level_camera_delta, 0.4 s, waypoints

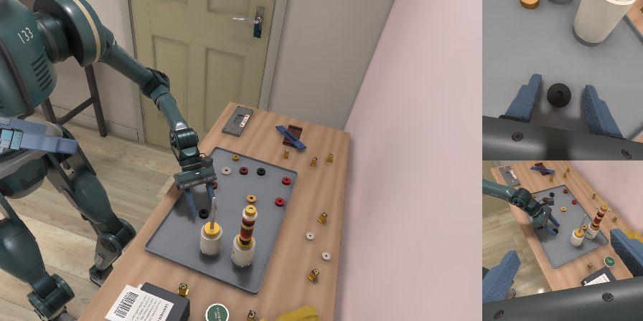R -264 329 395, 65 56 52, 73 -28 -62, 110. L -34 724 600, 33 72 -61, -88 -1 -48, 51. Base. Camera 758, 7 66 75, 99 -10 0

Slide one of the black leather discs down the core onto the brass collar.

R500500500 L500513500500500500500 B500500500
